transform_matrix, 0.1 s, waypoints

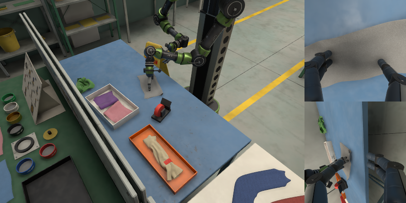R 307 -125 68, 79 -1 -62, -62 1 -79, 55, tips 0 -37 145, 12 35 147, -12 35 147. L 524 -5 16, -1 0 -100, 66 75 0, 110, tips 0 64 145, 12 -63 146, -12 -63 146. Base. Camera 1140 888 944, -40 -57 -72, -80 60 -3
right matrix: -0.018 -0.615 0.788 0.307 -1.000 0.012 -0.014 -0.125 -0.001 -0.788 -0.615 0.068; gripper: 0.055; thumb: 0.000 -0.037 0.145; index: 0.012 0.035 0.147; middle: -0.012 0.035 0.147
left matrix: -0.752 0.659 -0.007 0.524 0.659 0.752 0.001 -0.005 0.005 -0.004 -1.000 0.016; gripper: 0.110; thumb: 0.000 0.064 0.145; index: 0.012 -0.063 0.146; middle: -0.012 -0.063 0.146
base: 0.000 0.000 0.000

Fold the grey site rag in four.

right matrix: -0.018 -0.616 0.788 0.307 -1.000 0.011 -0.015 -0.126 0.000 -0.788 -0.616 0.067; gripper: 0.054; thumb: 0.000 -0.036 0.145
left matrix: -0.583 0.812 -0.005 0.519 0.812 0.583 0.005 -0.004 0.007 -0.002 -1.000 0.013; gripper: 0.109; thumb: 0.000 0.064 0.146; index: 0.012 -0.062 0.147; middle: -0.012 -0.062 0.147
